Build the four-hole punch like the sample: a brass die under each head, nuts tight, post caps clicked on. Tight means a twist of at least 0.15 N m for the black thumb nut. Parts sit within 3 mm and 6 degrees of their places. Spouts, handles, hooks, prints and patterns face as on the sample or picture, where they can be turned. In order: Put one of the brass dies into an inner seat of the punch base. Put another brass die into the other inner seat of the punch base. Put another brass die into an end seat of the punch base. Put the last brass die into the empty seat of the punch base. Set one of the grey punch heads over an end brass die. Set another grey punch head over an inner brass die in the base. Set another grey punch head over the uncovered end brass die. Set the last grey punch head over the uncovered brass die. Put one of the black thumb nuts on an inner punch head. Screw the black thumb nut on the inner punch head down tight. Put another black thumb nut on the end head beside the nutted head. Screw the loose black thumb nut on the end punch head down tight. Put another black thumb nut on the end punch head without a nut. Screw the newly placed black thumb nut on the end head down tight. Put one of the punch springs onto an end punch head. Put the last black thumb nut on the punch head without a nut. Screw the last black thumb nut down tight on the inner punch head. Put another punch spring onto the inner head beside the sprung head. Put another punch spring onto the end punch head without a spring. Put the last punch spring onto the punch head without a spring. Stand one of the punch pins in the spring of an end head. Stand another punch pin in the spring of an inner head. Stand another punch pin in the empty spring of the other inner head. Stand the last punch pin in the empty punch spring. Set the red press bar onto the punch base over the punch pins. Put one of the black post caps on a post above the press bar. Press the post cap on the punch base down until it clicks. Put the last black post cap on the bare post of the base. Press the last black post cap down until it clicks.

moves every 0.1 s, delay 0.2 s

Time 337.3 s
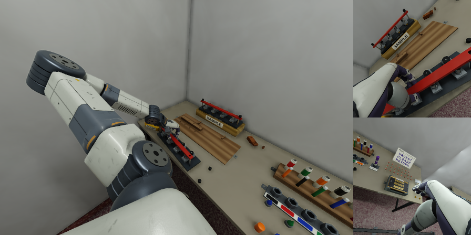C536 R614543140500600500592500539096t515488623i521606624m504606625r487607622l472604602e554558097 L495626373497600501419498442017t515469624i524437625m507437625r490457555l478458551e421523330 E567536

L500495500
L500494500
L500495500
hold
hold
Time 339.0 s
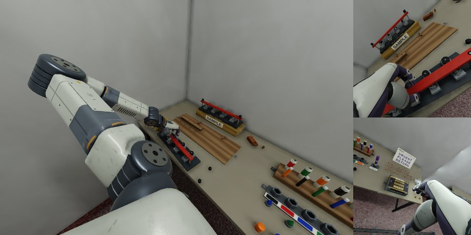C536 R614543140500600500592500539096t515488623i521606624m504606625r487607622l472604602e554558097 L495628372500600500418500442017t515469624i524437625m506437625r490457555l478458551e420526330 E567536

L500506500
L500505500
L500505500
hold
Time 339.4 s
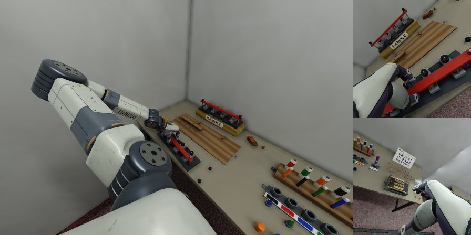C536 R614543140500600500592500539096t515488623i521606624m504606625r487607622l472604602e554558096 L495631372500600500418501442017t515469624i524437625m506437625r490457555l478458551e419529331 E567536

hold
hold
L500500500t501489497i499505499m499505498
Lt500499500i500501500m500501500
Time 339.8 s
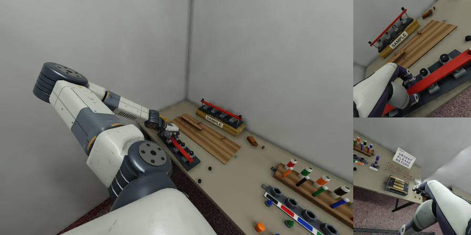C536 R614543140500600500592500539096t515488623i521606624m504606625r487607622l472604602e554558097 L495632372500600500419500442017t515469624i524437625m506437625r490457555l478458551e419530331 E567536

Lt500502500i500498500m500498500
Lt500504500i500496500m500496500
hold
hold
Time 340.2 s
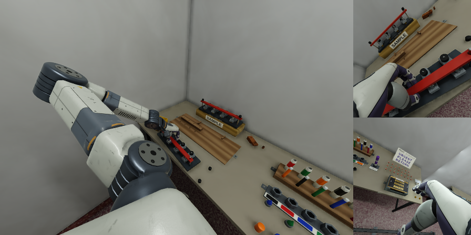C536 R614543140500600500592500539096t515488623i521606624m504606625r487607622l472604602e554558097 L495632372500600500419500442022t515472624i524435625m506435625r490457555l478458551e419530331 E567536

Lt500502500i500499500m500499500r500502504l500501504
Li500499500m500499500l500501503
Lr500502507l501502506
Lr500501504l500500503
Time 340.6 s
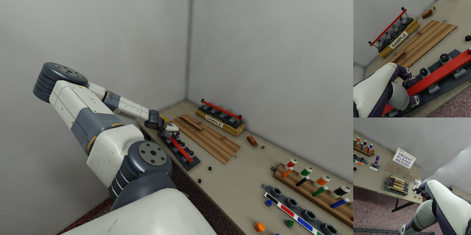C536 R614543140500600500592500539096t515488623i521606624m504606625r487607622l472604602e554558097 L495632372500600500419500442027t515474624i524433626m506432625r490458559l478459553e419530331 E567536

L500497500l500500503
L500490500r500500502l500500502
L508484503500501500500
R500500499 L524484509500503500500r500500502
